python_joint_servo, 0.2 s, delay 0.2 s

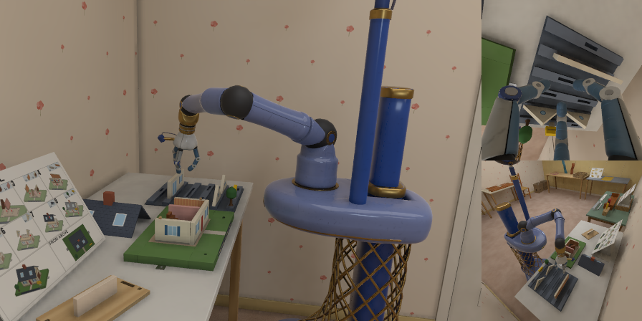R joints 136 -70 96 103 74 67 40, 560 -101 129, 16 -18 -97, -14 -98 16, 42, tips 0 -29 147, 25 15 147, -25 14 147. Torso joints 561. Base. Camera 157 1310 522, 12 -96 -24, -99 -14 5
arm.servo_j([2.381, -1.223, 1.673, 1.795, 1.285, 1.164, 0.700])
arm.gripper.move(0.042)
arm.move_thumb(0.000, -0.029, 0.147)
arm.move_index(0.025, 0.015, 0.147)
arm.move_middle(-0.025, 0.014, 0.147)
torso.move(0.561)
base.move(0.000, 0.000, 0.000)

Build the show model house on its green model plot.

arm.servo_j([2.477, -1.204, 1.731, 1.719, 1.257, 1.174, 0.973])
